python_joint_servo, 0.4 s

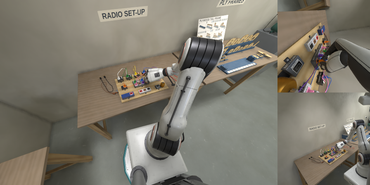R joints 34 26 113 -92 -81 16, 594 -96 66, 65 18 -74, -17 98 10, 0, tips 21 54 176, 23 82 177, 10 64 89, -14 61 79, -31 60 72. Torso joints 508. Base. Camera 13 137 715, 57 -14 -81, -25 -97 0
arm.servo_j([0.591, 0.454, 1.978, -1.606, -1.420, 0.272])
arm.gripper.move(0.000)
arm.move_thumb(0.021, 0.054, 0.176)
arm.move_index(0.023, 0.082, 0.177)
arm.move_middle(0.010, 0.064, 0.089)
arm.move_ring(-0.014, 0.061, 0.079)
arm.move_little(-0.031, 0.060, 0.072)
torso.move(0.508)
base.move(0.000, 0.000, 0.000)

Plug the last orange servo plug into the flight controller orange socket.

arm.servo_j([0.588, 0.462, 1.981, -1.605, -1.407, 0.255])
arm.move_thumb(0.026, 0.090, 0.160)
arm.move_index(0.029, 0.047, 0.161)
